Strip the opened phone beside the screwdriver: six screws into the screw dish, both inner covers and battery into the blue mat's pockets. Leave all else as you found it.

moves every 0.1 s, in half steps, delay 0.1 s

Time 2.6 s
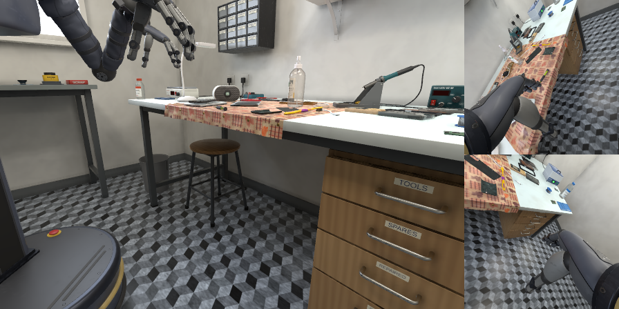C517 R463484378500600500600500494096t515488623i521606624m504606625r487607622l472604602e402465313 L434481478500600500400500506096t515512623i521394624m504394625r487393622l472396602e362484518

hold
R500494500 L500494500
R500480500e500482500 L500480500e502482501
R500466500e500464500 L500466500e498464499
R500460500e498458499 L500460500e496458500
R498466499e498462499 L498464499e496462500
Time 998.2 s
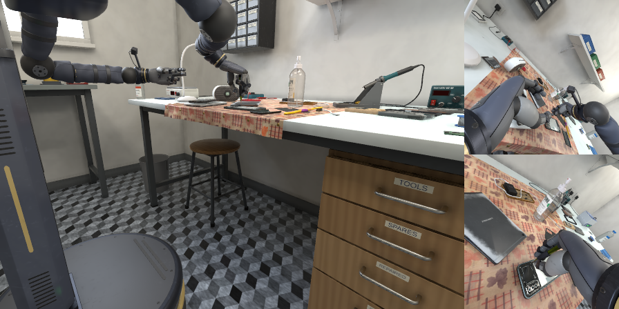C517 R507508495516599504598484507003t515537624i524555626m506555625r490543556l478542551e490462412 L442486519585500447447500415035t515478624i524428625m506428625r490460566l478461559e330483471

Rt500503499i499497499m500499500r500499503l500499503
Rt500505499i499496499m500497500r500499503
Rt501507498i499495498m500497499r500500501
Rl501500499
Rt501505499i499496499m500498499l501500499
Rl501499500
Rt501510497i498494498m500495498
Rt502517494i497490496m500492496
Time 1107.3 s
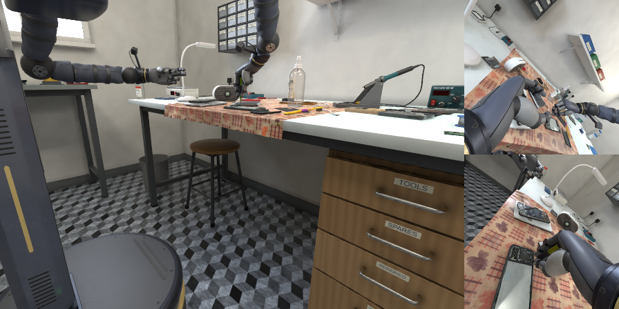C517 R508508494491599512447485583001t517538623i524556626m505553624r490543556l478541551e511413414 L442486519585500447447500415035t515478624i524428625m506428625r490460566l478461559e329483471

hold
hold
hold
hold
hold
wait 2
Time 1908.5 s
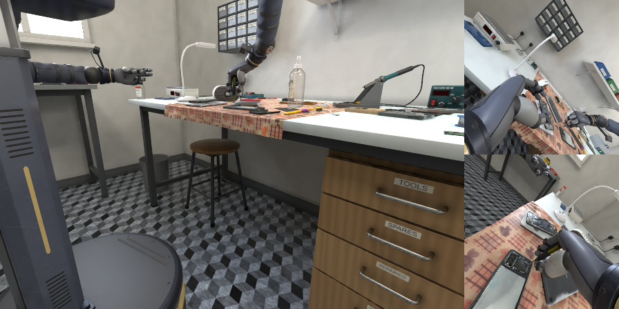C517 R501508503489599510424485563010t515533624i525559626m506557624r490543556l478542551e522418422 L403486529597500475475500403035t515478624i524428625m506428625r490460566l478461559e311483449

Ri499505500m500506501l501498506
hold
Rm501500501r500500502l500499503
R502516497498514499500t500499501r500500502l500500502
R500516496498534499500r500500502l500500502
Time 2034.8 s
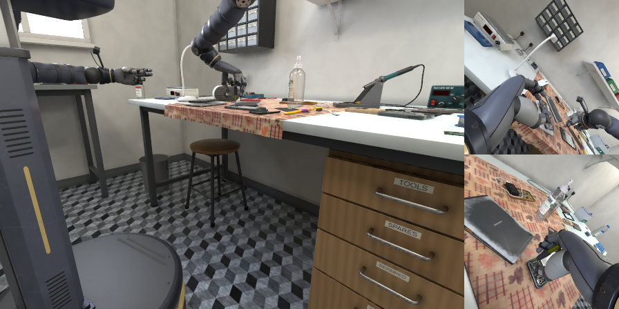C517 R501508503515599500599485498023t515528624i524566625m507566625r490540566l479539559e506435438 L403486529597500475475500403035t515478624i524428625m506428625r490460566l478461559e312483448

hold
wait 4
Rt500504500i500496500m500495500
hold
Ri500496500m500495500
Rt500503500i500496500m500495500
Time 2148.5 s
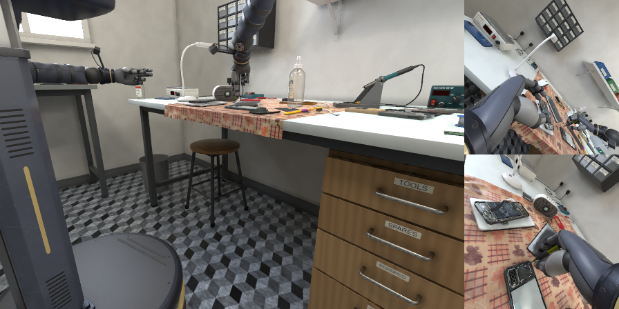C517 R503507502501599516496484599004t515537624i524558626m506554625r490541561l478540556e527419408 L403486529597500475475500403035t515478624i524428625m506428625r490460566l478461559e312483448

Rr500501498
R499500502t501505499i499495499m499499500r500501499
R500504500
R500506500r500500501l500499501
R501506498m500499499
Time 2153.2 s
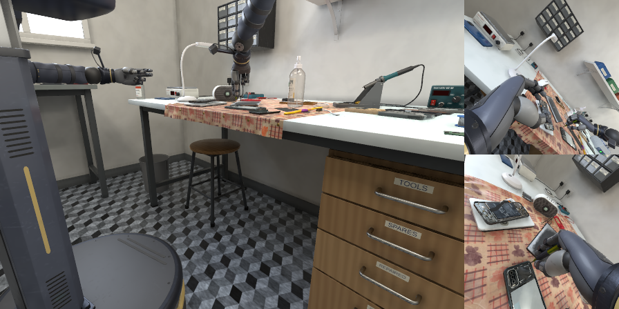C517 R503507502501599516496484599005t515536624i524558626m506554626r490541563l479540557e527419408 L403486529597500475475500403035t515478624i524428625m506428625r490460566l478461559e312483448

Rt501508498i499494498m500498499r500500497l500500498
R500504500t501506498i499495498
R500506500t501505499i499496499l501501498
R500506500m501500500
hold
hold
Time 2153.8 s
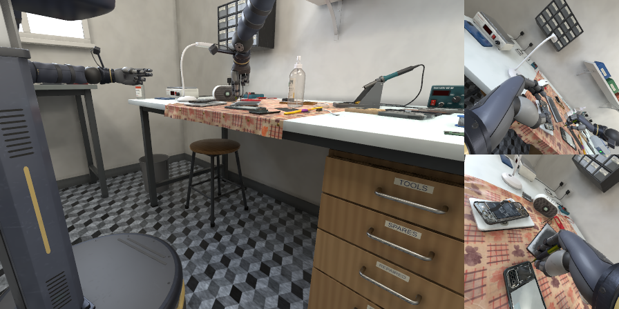C517 R503508502501599517496483599004t515536624i524557626m506553625r490541561l479540555e527419408 L403486529597500475475500403035t515478624i524428625m506428625r490460566l478461559e312483448

Rt501504499l500499501
Rt501503499i499497499r500500501
Rr500500502l500499502
hold
Rt501502500r500500502
Rl500500501
Rt501503499
hold
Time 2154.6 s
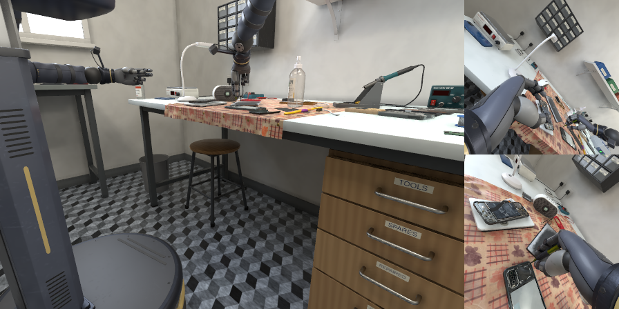C517 R503508502501599517496483599005t515535625i524557626m507554626r490541563l478539557e527419408 L403486529597500475475500403035t515478624i524428625m506428625r490460566l478461559e312483448

Rt500503499
R498500499r500500501
R498498499t501505499
Rr500500499
Rl501500499
Rt501504499
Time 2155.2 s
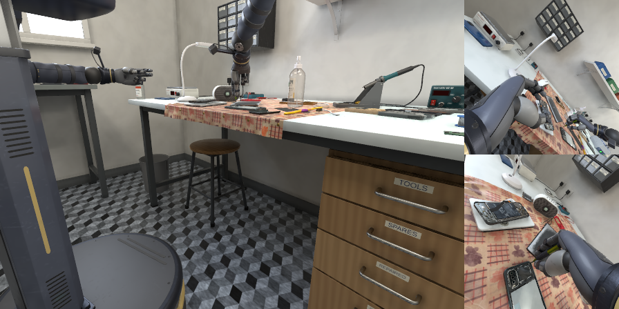C517 R503507502501599516496484599005t515536625i524557626m507554626r490541563l478539557e527419408 L403486529597500475475500403035t515478624i524428625m506428625r490460566l478461559e312483448

hold
R500504500t500503499
R500506500r500500501l500500501
hold
Rt500503499
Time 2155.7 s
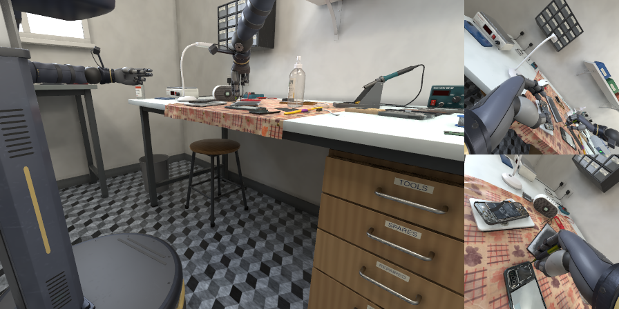C517 R503508502501599517496483599005t515535625i524557626m507554626r491541563l479539557e527419408 L403486529597500475475500403035t515478624i524428625m506428625r490460566l478461559e312483448

hold
Rt501504499
Rt501506499i499496499r499500499l500500499
Rt501507498
Rt501506498m499499499r500500498l500501498
Rt501505499
Rt501504499i499497499
Rt501505499i499496498
hold
Rm500500501
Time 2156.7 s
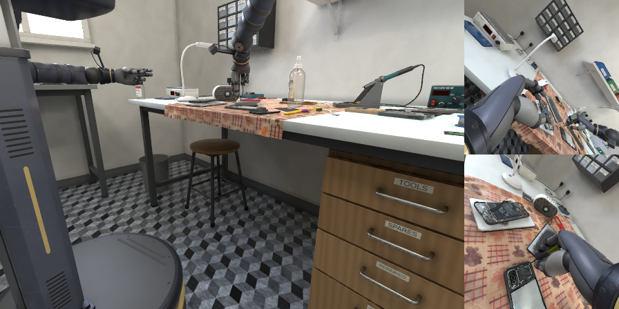C517 R503508502501599517496484599005t515536625i524557626m506553625r490541562l479540555e527419408 L403486529597500475475500403035t515478624i524428625m506428625r490460566l478461559e312483448

Rt501507498m500499500
Rt501509497i499494498m500498499r500501498l500500499
Rt501508498l500500498
R501502498i499495499r500501498e500494504
Rm500499500r499501498
R500500500
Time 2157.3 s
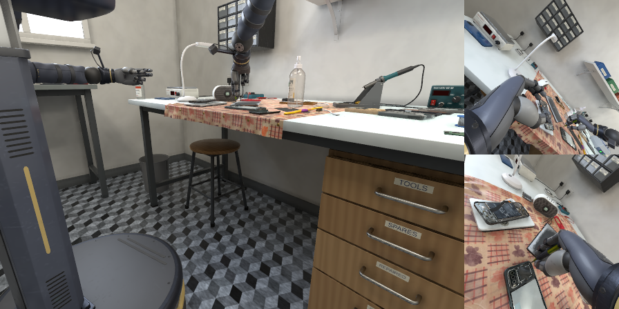C517 R503507502501599516496484599004t515536624i524558626m506553625r490542559l478540554e527418409 L403486529597500475475500403035t515478624i524428625m506428625r490460566l478461559e312483448

Rt501506498
R502498501t500505499i499496499m501500500r500499501
Rt500504499r500499502l501500501
R500498500t500503499r500499503l501500502
R498496499i499497499
R500496500t501503499r500500502l500499502
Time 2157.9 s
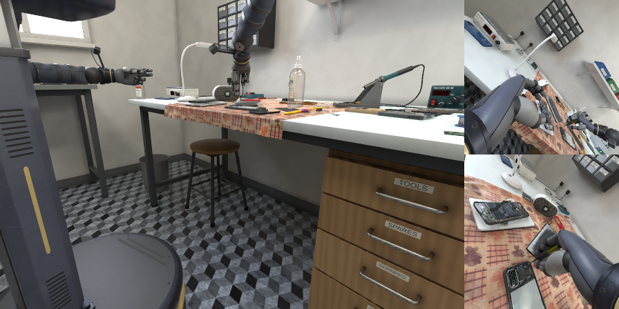C517 R503507502501599516496484599005t515536625i524557626m507554626r490541560l479540554e527418409 L403486529597500475475500403035t515478624i524428625m506428625r490460566l478461559e312483448

Rt501503499r500500502l500499502
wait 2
Rr500499501l501500501
hold
Rt500503500
Rr500500501
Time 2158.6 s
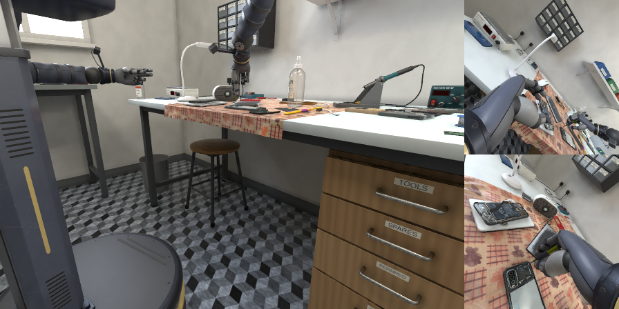C517 R503507502501599516496484599006t515535625i524557626m507554626r490540564l479539558e527417409 L403486529597500475475500403035t515478624i524428625m506428625r490460566l478461559e312484448

hold
hold
R498500499500514500500
R497500501501528498500i500498499
R499500502501534498500
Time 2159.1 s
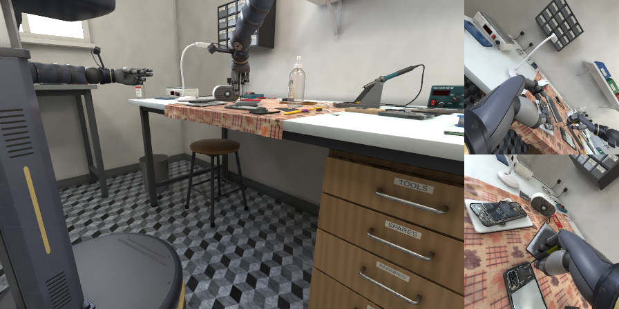C517 R503507502502599516503484599006t515535625i524557626m507554626r490540564l479539558e527419408 L403486529597500475475500403035t515478624i524428625m506428625r490460566l478461559e312484448

R499498502502536501500
R499500502500536500500
R497502501501534498500
R497500501501534498500
R499500502500534500500e489512524
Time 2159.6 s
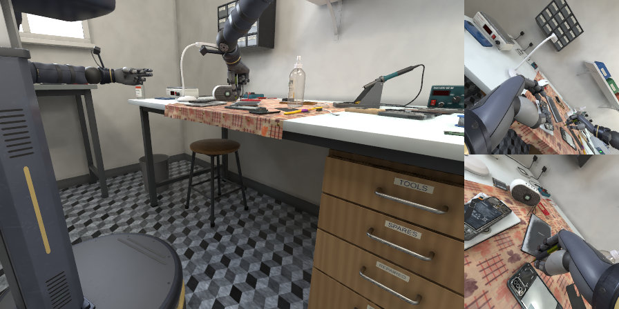C517 R503507503508598515535483592006t515535625i524558626m507554626r490540565l479539558e526427409 L403486529597500475475500403035t515478624i524428625m506428625r490460566l478461559e312484448

R499500502500534500500
R499500502501534498500
R497500501500534500500
R499500502498536499500
R499500502498536499500e481512533
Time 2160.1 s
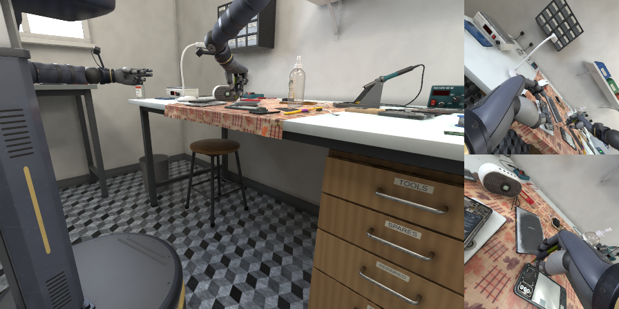C517 R503507503513598512564482575006t515535625i524558626m507554626r490540565l479539558e523431415 L403486529597500475475500403035t515478624i524428625m506428625r490460566l478461559e312483448

R499502502500534500500
R500500504501534498500
R499500502501534498500
R499500502500534500500e478508534
R499500502500532500500
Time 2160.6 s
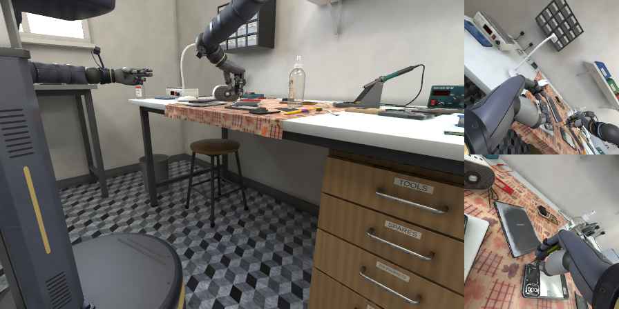C517 R503507503517598508585482550006t515535625i524558626m507554626r490540565l479539558e517436423 L403486529597500475475500403035t515478624i524428625m506428625r490460566l478461559e312483448

R499498502499520497500
R498500499498506499500
hold
hold
hold
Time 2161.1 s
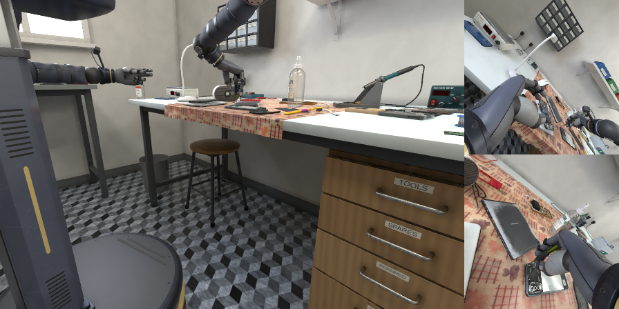C517 R502507503518598505590482539006t515535625i524558626m507554626r490540565l479539558e514437428 L403486529597500475475500403035t515478624i524428625m506428625r490460566l478461559e312483448

hold
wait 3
R500500500500514500500
R499500502500530500500
R497500501500534500500
R498500499500534500500
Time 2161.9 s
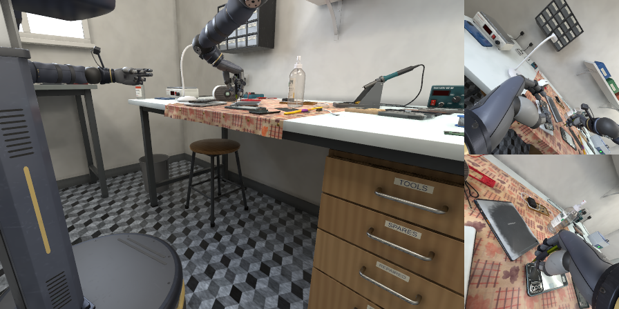C517 R503507503518598503594482529006t515535625i524558626m507554626r490540565l479539558e512438430 L403486529597500475475500403035t515478624i524428625m506428625r490460566l478461559e312483448

R498500499500536500500
R498500499500536500500
R498502499500534500500e474508526
R499502502500532500500
R499500502500524500500
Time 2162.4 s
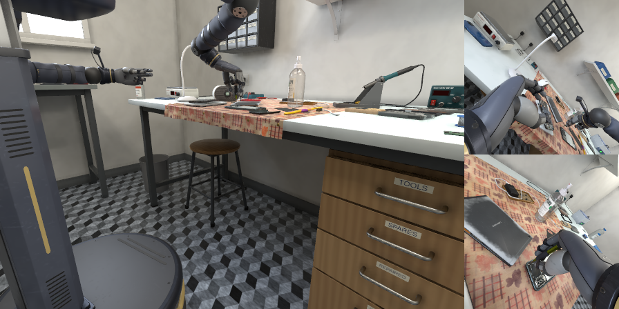C517 R502507503518598497598482496006t515535625i524558626m507554626r490540565l479539558e505442437 L403486529597500475475500403035t515478624i524428625m506428625r490460566l478461559e312483448

R500502500500514500500
R501502498
R501502498500502500500
hold
hold
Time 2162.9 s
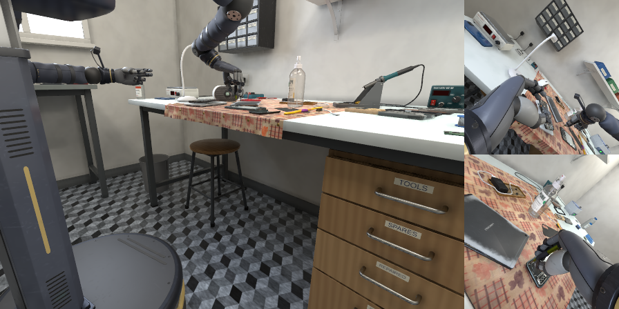C517 R502507503517598495597482484006t515535625i524558626m507554626r490540565l479539558e502443439 L403486529597500475475500403035t515478624i524428625m506428625r490460566l478461559e312483448

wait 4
R499502497
hold
R501502498
R501504498
R500506500
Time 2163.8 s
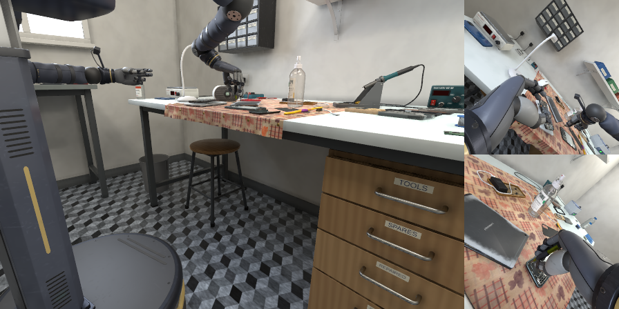C517 R502507503517598495597482484006t515535625i524558626m507554626r490540565l479539558e502443439 L403486529597500475475500403035t515478624i524428625m506428625r490460566l478461559e312483448

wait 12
R500504500
R500502500
hold
R502500501
hold
R500498500
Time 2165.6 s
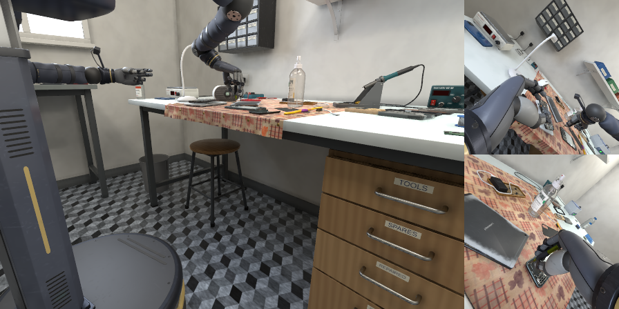C517 R502507503517598495597482484006t515535625i524558626m507554626r490540565l479539558e502443439 L403486529597500475475500403035t515478624i524428625m506428625r490460566l478461559e312483448

hold
R500496500
hold
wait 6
R502502501
R502506501
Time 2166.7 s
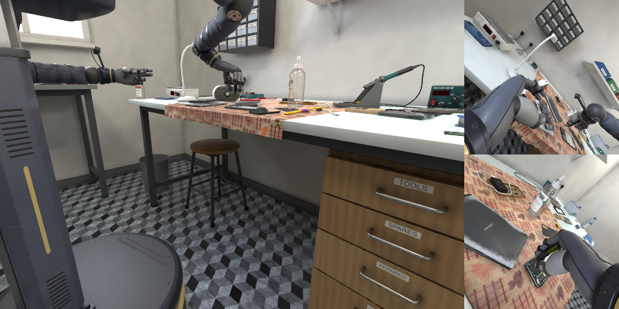C517 R502507503517598495597482484006t515535625i524558626m507554626r490540565l479539558e502443439 L403486529597500475475500403035t515478624i524428625m506428625r490460566l478461559e312483448

hold
hold
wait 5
R498502499
hold
R500504500
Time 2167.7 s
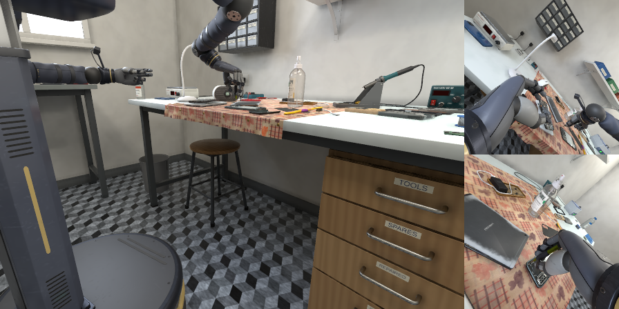C517 R502507503517598495597482484006t515535625i524558626m507554626r490540565l479539558e502443439 L403486529597500475475500403035t515478624i524428625m506428625r490460566l478461559e312483448

R500506500
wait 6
R500502500
R500498500
hold
R499500497
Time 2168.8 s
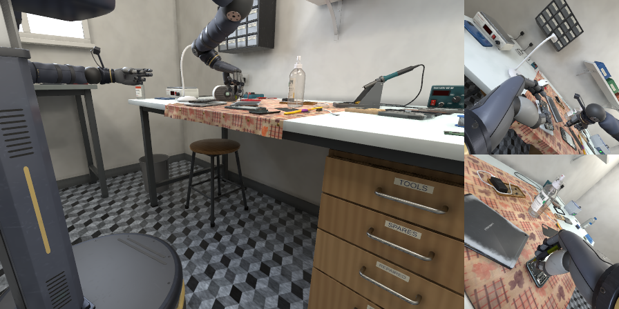C517 R502507503517598495597482484006t515536625i524558626m507555626r490540565l479539558e502443439 L403486529597500475475500403035t515478624i524428625m506428625r490460566l478461559e312483448

hold
hold
R500504500
R500506500
R500506500
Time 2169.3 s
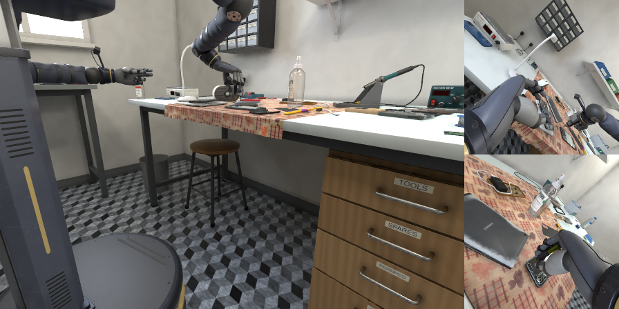C517 R502508502517598495597482484006t515536625i524558626m507555626r490540565l479539558e502444439 L403486529597500475475500403035t515478624i524428625m506428625r490460566l478461559e312483448

hold
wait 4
R500502500
R500498500
hold
hold
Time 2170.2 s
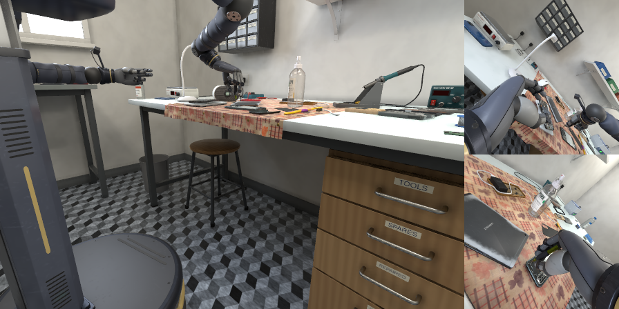C517 R502507502517598495597482484006t515536625i524558626m507555626r490540565l479539558e502444439 L403486529597500475475500403035t515478624i524428625m506428625r490460566l478461559e312483448

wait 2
R502504501
R502506501
R500506500
hold
R500506500
